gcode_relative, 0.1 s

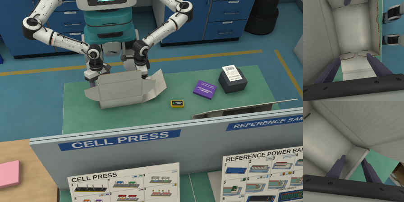R 508 -103 50, 33 -1 -95, 53 -82 20, 58. L 493 118 89, 1 -1 -100, -100 -2 -1, 93. Base. Camera 1465 -45 1272, -58 14 -81, 19 98 3

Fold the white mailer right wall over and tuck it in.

T1 G91 G1 X-0.3 Y-0.8 Z-3.0 A-0.8 B0.2 C-0.9 S57.6
T2 G91 G1 X0.1 Y0.0 Z-1.1 A0.0 B0.0 C0.0 S94.8
